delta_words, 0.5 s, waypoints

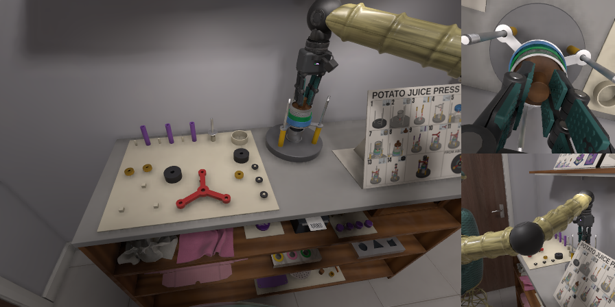R 245 323 654, -1 100 -1, -99 -1 -12, 21. Base. Head -3 41. Camera 526, 0 66 75, 100 0 0

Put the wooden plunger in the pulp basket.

R down 7 close 11 B500500500
